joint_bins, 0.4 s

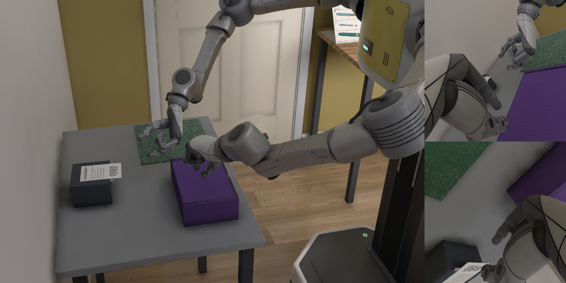R joints 68 44 -103 77 -7 2 -34, 781 -95 102, 91 35 -24, -40 52 -75, 20, tips 14 25 134, 16 76 135, 7 47 80, -11 44 71. L joints 67 61 -97 100 14 -1 69, 664 133 150, 14 -29 -95, -58 75 -32, 4, tips 16 -35 134, 17 -62 134, 6 -47 80, -11 -44 71. Torso joints 758. Base. Camera 870 1214 898, -18 -84 -52, -98 22 0

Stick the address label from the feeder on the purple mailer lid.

122 120 131 112 99 122 96 49 128 128 128 128 128 128 128 128 128 128 128 128 145 123 107 100 126 178 114 14 128 132 130 127 122 131 128 128 129 128 128 128 128 128 128 128
